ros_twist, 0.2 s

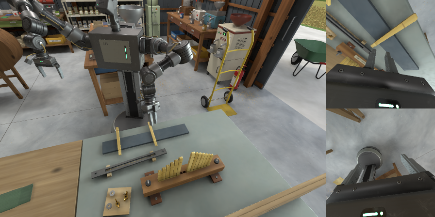R 409 -333 270, 0 0 -100, 0 -100 0, 110. L 592 342 107, 44 18 -88, -78 56 -28, 26. Base. Camera 1182 439 769, -74 -5 -67, -9 100 3

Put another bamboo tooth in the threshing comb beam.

right_twist: {linear: {x: 0.000, y: 0.000, z: 0.000}, angular: {x: 0.00, y: 0.00, z: 0.00}}
right_gripper: {position: 0.110}
left_twist: {linear: {x: -0.170, y: -0.099, z: -0.084}, angular: {x: 0.43, y: 0.74, z: -1.56}}
left_gripper: {position: 0.026}
cmd_vel: {linear: {x: 0.000, y: 0.000}, angular: {z: 0.00}}
